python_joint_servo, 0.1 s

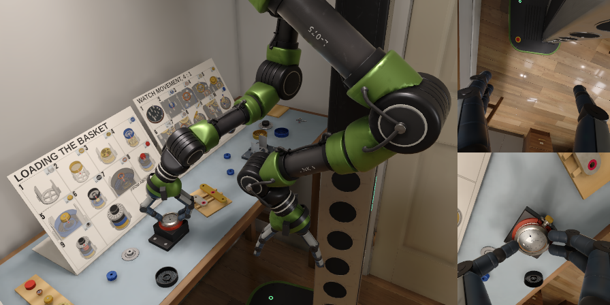R joints -64 7 78 -27 -54 -135, 325 190 904, -1 0 -100, -88 -48 1, 41, tips 0 -29 129, 12 28 131, -12 28 130. L joints -11 -60 119 9 -97 11, -16 222 914, 2 -1 -100, -100 -4 -2, 126, tips 0 75 145, 12 -74 147, -12 -74 147. Torso joints 823. Base. Camera -200 901 1649, 36 -77 -53, -92 -38 -7
right.servo_j([-1.114, 0.119, 1.358, -0.470, -0.936, -2.348])
right.gripper.move(0.041)
right.move_thumb(0.000, -0.029, 0.129)
right.move_index(0.012, 0.028, 0.131)
right.move_middle(-0.012, 0.028, 0.130)
left.servo_j([-0.187, -1.047, 2.084, 0.150, -1.697, 0.189])
left.gripper.move(0.126)
left.move_thumb(0.000, 0.075, 0.145)
left.move_index(0.012, -0.074, 0.147)
left.move_middle(-0.012, -0.074, 0.147)
torso.move(0.823)
base.move(0.000, 0.000, 0.000)

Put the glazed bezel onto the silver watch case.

right.servo_j([-1.174, 0.221, 1.221, -0.693, -1.277, -1.723])
right.gripper.move(0.025)
right.move_thumb(0.000, -0.012, 0.121)
right.move_index(0.012, 0.016, 0.124)
right.move_middle(-0.012, 0.015, 0.126)
left.servo_j([-0.193, -1.048, 2.084, 0.154, -1.696, 0.194])
